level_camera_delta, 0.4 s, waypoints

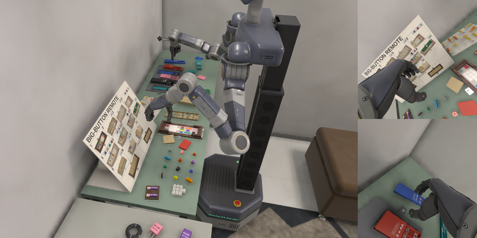R -17 851 1772, 0 100 0, 9 0 100, 49, tips 15 15 125, 24 79 126, 6 79 125, -10 40 66, -22 39 59. L -60 711 877, -1 100 0, 96 1 -29, 60, tips 15 -9 124, 21 -84 126, 4 -84 125, -12 -85 122, -28 -87 109. Base. Camera 915, 2 63 77, 100 -3 0

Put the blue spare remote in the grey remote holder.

R504519535500494500499t500500500i500500500m500500500r500500499l500500499 L500500500500500500501t500500500m500500500r500500500 B500500500
